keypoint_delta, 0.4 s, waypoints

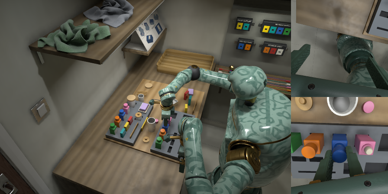R 89 935 823, 0 100 0, 12 0 99, 26. L 148 827 513, 0 100 0, 37 0 93, 110. Base. Camera 1058, -2 67 74, 100 3 0

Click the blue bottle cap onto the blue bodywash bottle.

R499512499503500511501500493 L501500500 B500500500
